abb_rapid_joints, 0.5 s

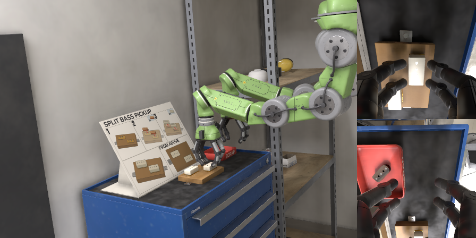R joints 2 -23 85 51 120 148 -42, 479 -215 1051, 0 0 -100, -94 34 0, 59, tips 19 -37 147, 18 38 146, -18 37 147, -18 -37 147. L joints -25 14 52 38 48 -131 52, 550 -18 1010, 0 0 -100, -94 35 0, 32, tips 18 24 145, 18 -24 145, -18 -24 145, -18 24 146. Torso joints 835. Base. Camera 227 1499 1484, 27 -94 -19, -96 -26 -9
T_ROB_R: MoveAbsJ [2.4,-22.6,84.6,50.9,120.0,147.8,-42.3], vmax, fine, tool0;
T_ROB_R: g_MoveTo 58.8;
T_ROB_R: Set_thumb [18.5,-37.3,146.9];
T_ROB_R: Set_index [18.4,37.5,146.4];
T_ROB_R: Set_middle [-18.4,37.3,146.6];
T_ROB_R: Set_ring [-18.4,-37.3,146.6];
T_ROB_L: MoveAbsJ [-24.7,14.2,51.8,38.1,47.9,-131.3,52.2], vmax, fine, tool0;
T_ROB_L: g_MoveTo 31.9;
T_ROB_L: Set_thumb [18.5,24.0,145.3];
T_ROB_L: Set_index [18.4,-23.9,145.5];
T_ROB_L: Set_middle [-18.4,-23.6,145.5];
T_ROB_L: Set_ring [-18.4,23.9,145.7];
Set_torso [835.3];
Set_base [0.0,0.0,0.0];

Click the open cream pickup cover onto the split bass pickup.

T_ROB_R: MoveAbsJ [2.4,-22.5,84.3,51.0,120.1,147.7,-42.1], vmax, fine, tool0;
T_ROB_R: g_MoveTo 58.9;
T_ROB_R: Set_thumb [18.5,-37.3,146.6];
T_ROB_R: Set_index [18.4,37.6,146.3];
T_ROB_R: Set_middle [-18.4,37.3,146.3];
T_ROB_R: Set_ring [-18.4,-37.6,146.4];
T_ROB_L: MoveAbsJ [-21.0,11.6,61.2,38.0,56.9,-143.8,57.5], vmax, fine, tool0;
T_ROB_L: g_MoveTo 65.5;
T_ROB_L: Set_thumb [18.5,41.2,146.2];
T_ROB_L: Set_index [18.4,-40.2,146.4];
T_ROB_L: Set_middle [-18.4,-40.7,146.4];
T_ROB_L: Set_ring [-18.4,41.2,146.4];
Set_torso [836.3];
